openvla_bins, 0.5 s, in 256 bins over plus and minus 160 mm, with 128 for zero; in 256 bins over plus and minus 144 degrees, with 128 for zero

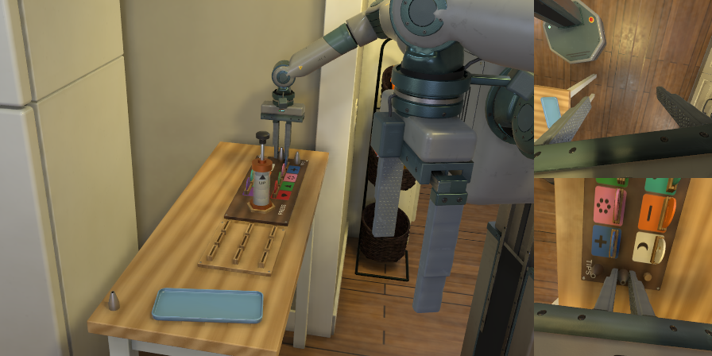R 46 -75 1847, -2 91 42, -98 -10 17, 21. L 144 85 614, -3 90 42, 11 42 -90, 128. Base. Camera 1548, 3 -91 -42

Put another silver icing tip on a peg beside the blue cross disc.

128 129 128 128 128 128 0 128 128 128 128 128 128 255 128 128 128
